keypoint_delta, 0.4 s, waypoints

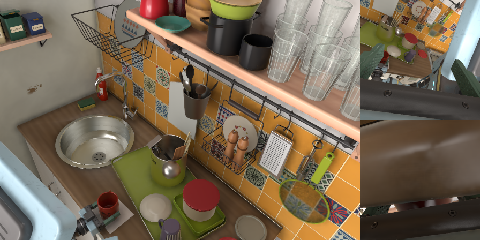R -218 1100 682, 76 -10 64, -64 -1 77, 83. L -561 570 407, 87 24 43, 49 -32 -81, 110. Camera 1148, 4 66 75, 100 -7 0

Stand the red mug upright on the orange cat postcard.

R500507501494501507507501492 L500500500
